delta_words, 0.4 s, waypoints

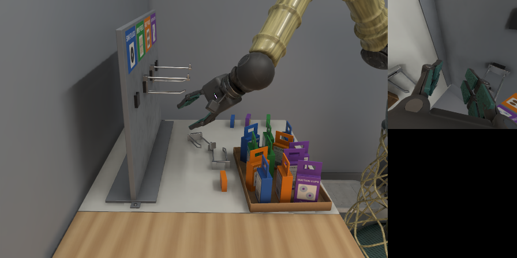R -6 334 917, -63 61 48, -49 -79 37, 53. Camera 522, 0 38 92, 100 1 0

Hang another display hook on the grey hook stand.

R right 28 down 43 away 28 tipnear 19 ccw 17 tipright 16
